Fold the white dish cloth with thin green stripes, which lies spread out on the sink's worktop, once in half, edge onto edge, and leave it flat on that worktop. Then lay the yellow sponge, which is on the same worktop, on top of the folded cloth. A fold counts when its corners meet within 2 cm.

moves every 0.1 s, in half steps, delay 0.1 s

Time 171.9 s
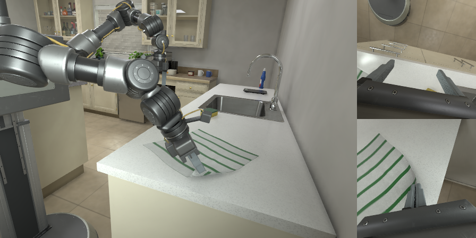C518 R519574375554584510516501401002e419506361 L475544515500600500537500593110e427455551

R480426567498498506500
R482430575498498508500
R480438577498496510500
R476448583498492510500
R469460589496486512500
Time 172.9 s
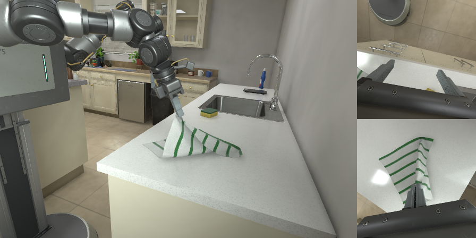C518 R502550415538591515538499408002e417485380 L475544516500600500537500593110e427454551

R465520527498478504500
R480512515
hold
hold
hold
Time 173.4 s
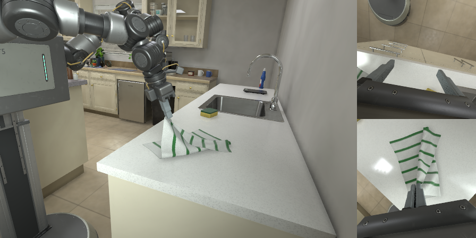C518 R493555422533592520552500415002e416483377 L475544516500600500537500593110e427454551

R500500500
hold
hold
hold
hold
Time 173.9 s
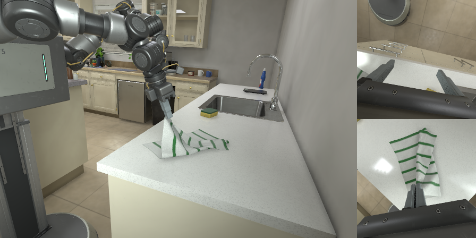C518 R494555422533592520552500415002e416483377 L475544515500600500537500593110e427454551

hold
R486512504500488502500
R472528511498474502500
R462542513498464504500
R456548513498458504500
R454552513496452504500
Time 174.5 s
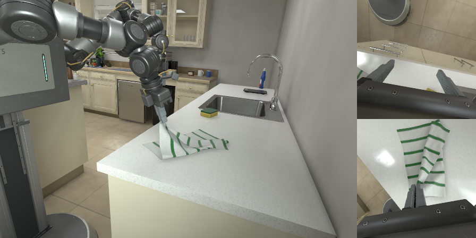C518 R488561424526593524568500427002e417484374 L475544515500600500537500593110e427454551

R456552509496452504500
R462550503496458504500
R472546497498466502500
R478544493498474502500
R482540491498482500500
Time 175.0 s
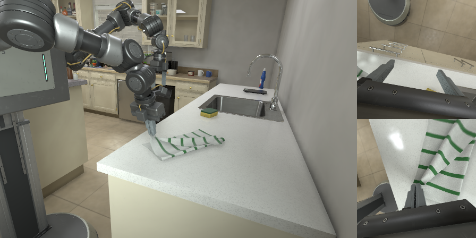C518 R478574425514595529590500457002e418489370 L475544515500600500537500593110e427454551

R486536492500488500500
R490532490500490500511
R494520494
R498506498
hold
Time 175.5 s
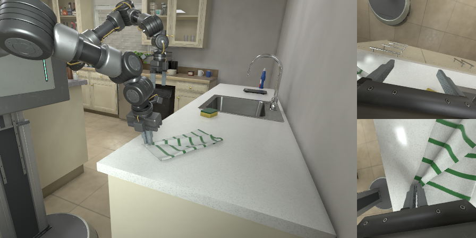C518 R475582423511595530594500465012e418493368 L475544515500600500537500593110e427454551

R498500500500500500505
R490500504
R480500507
R474500509
R474498509500500500504
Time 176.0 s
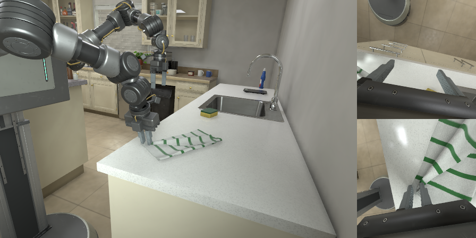C518 R473582424511595530594500465018e418492367 L475544515500600500537500593110e427454551

R488478504
R504454498
R512426490
R507416482498500502500
R483428459494500502500
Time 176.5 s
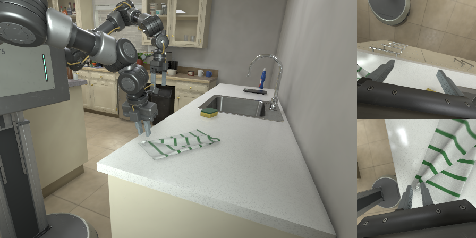C518 R472571424511595529594500465022e416486366 L475544515500600500537500593110e427454551

R456452437492500504503
R438470422490500504500
R433482418488500504500
R432486418488500504500
R430486420488500506500e460460443
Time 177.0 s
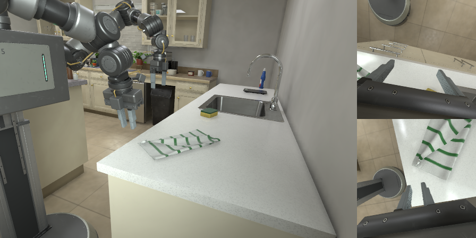C518 R459561406509597521594499465025e409473353 L475544515500600500537500593110e427454551

R430486420488500506500e456460447
R431488418488500506500
R431488418488500506500
R432486418488500504500
R432486418488500504500
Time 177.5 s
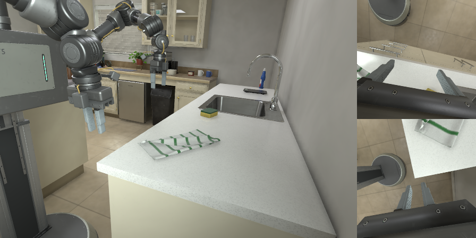C518 R441557385504599511594500465025e397464338 L475544515500600500537500593110e427454551

R432486420488500506500
R438488426488500506500e451474463
R444490436490500504500
R459492451492500504500
R473494467
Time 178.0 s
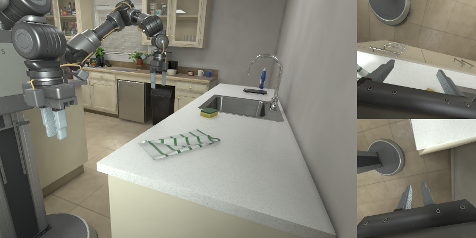C518 R425553366501600502594500465025e384458326 L475544515500600500537500593110e427454551

R486496484496498502500
R496498494
R500500500
hold
hold
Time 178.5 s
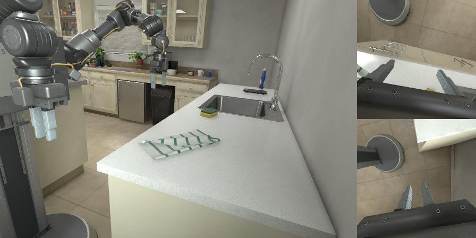C518 R422553363500600500594500465025e381456324 L475544515500600500537500593110e427454551

L500498500
L500498504498500498500
L502496508498498498500
L504496514496496496500
L507494518494496494500
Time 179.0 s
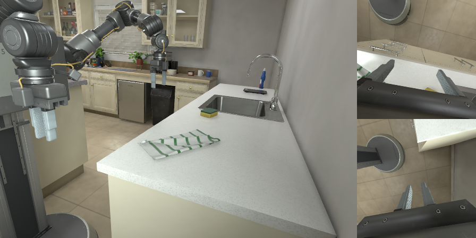C518 R422553363500600500594500465025e381456324 L476544516501600499536500593110e426455553

L507494520492496494500
L509492524492496492500
L511492528490496492500e473514535
L511494530488494490500e471520539
L511496530488494490500e469528543
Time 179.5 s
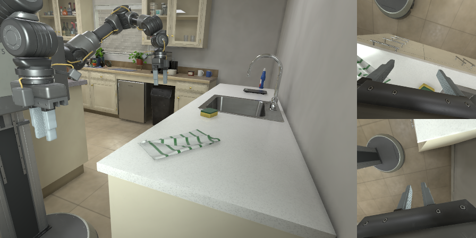C518 R422553363500600500594500465025e381456324 L478542523508599491533506594110e421458561

L511500530486494490500e469536545
L511502530484496488500e469542547
L513504528484496488500
L515508526482496489500
L517514520480498487500
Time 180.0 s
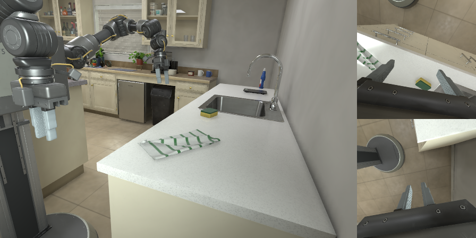C518 R422553363500600500594500465025e381456324 L481542530518596477529517594110e413468573

L518518511480500487500
L520520503480502487500
L524522493478502487500
L529524481478504487500e505588522
L533524467480508487500e518594513
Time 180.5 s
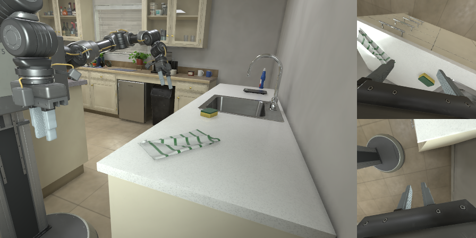C518 R422553363500600500594500465025e381456324 L487547532529586459533532589110e409488583

L537524453480512485500e528590501
L542518439480514485500e536584493
L544512423482516485500e543584483
L545504409481518483500e555576474
L547492395483522480500e563562462
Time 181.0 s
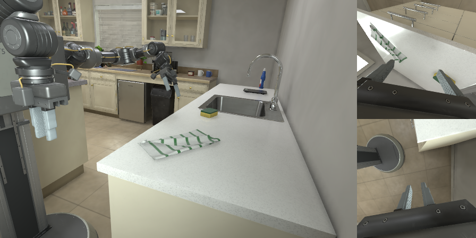C518 R422553363500600500594500465025e381456324 L497552516533573440549542577110e417511583

L547484385487524478500e571550452
L542470373489526476500e578538442
L538458365491528474500e584526431
L532446359495530474500e584506423
L524434355499530472500e582488417
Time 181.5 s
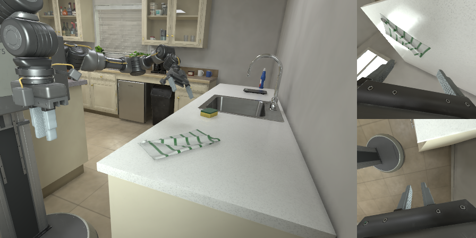C518 R422553363500600500594500465025e381456324 L509546484530559425573536558110e436524569

L516422351501530468500e579470414
L508416354505530466500e571454410
L498412358509532464500e565442404
L488418360515532462500e557428402
L480438359523534457500e549420390
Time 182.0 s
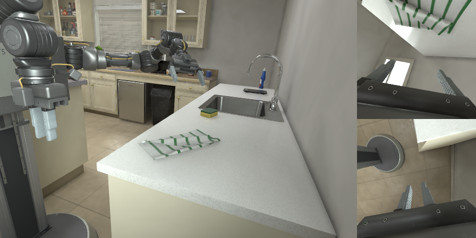C518 R422553363500600500594500465025e381456324 L511525445524555420594508534110e457515545

L480474365533538455500e539414385
L485526386545540459500e526420383
L494568418551540462500e517434389
L503596452555538466500e509454400
L511604480555536470500e503464410
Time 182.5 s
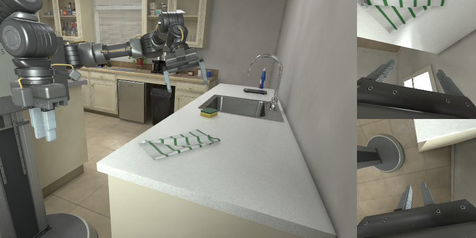C518 R422553363500600500594500465025e381456324 L508529416520574436595468493110e466494515

L516600498555536474500e499470410
L520586509553536474500e495474416
L525570519551534476500e492476422
L529554527549532477500e488476426
L533538533547530477500e486476430
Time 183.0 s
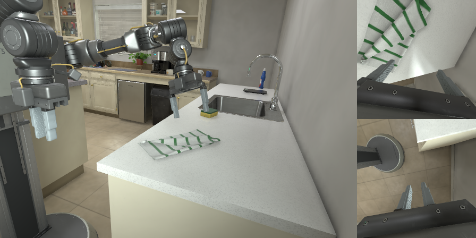C518 R422553363500600500594500465025e381456324 L513552417524592470576463447110e465487493

L535522535545528479500e484480434
L535510537543526481500e482480439
L535500535539522483500e482484445
L535490533538520483500e483486451
L531482529534518485500e483486457
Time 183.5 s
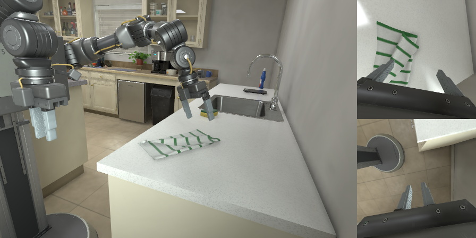C518 R422553363500600500594500465025e381456324 L522555426537593499554478418110e461481476

L529480527530516487500e483486462
L525476523526514487500
L523476519522512489500
L518478515520508491500
L514482512516506494500
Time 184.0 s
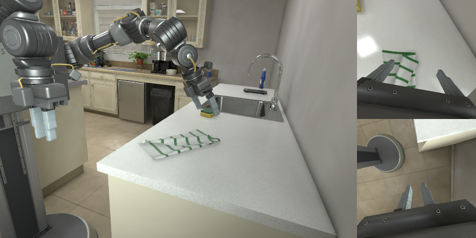C518 R422553363500600500594500465025e381456324 L529550432548587515540494409110e457478467

L508486508512506496500
L506490506
L502494502502500498500
hold
L500500500
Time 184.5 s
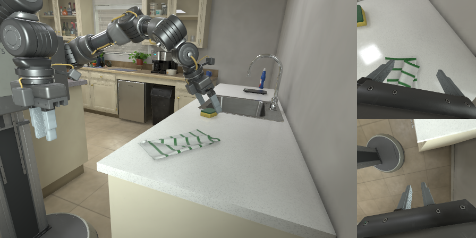C518 R422553363500600500594500465025e381456324 L531547434551584520537500407110e456478464

hold
L500500500500500500460
L502512498500500500460
L508532496502500500460
L512546494504498502460
L514552492504498502460
L514550492502498500460
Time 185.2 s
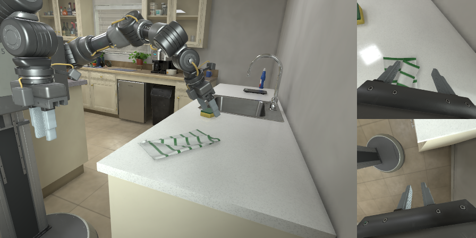C518 R422553363500600500594500465025e381456324 L533553433550584522538501407074e456483461

L514550494502498500464
L514550496502498500500
L514552492502498502500
L514552492502498500500
L510552494504498500500
